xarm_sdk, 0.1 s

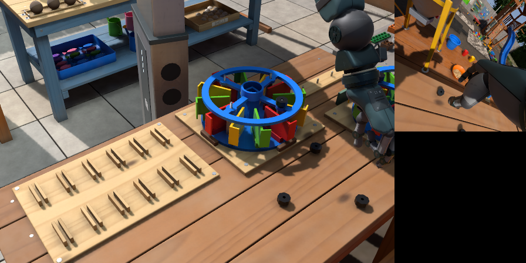R 144 -723 129, 0 1 -100, 9 -100 -1, 29, tips 15 16 124, 15 77 125, 7 43 74. Base. Camera -365 -1194 680, 24 73 -64, 95 -31 0
arm.set_servo_cartesian([144.0, -723.1, 129.2, -179.4, -0.1, 5.2])
arm.set_gripper_position(260)
arm.move_thumb(15.0, 16.0, 123.9)
arm.move_index(15.4, 77.4, 125.4)
arm.move_middle(6.7, 43.4, 73.8)
base.move(0.0, 0.0, 0.0)

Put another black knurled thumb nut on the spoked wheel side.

arm.set_servo_cartesian([150.3, -740.4, 88.4, -179.8, 0.2, 5.5])
arm.move_thumb(15.1, 16.0, 123.9)
arm.move_index(15.5, 77.8, 125.4)
arm.move_middle(6.6, 43.4, 73.4)
base.move(-0.1, 0.0, 0.0)
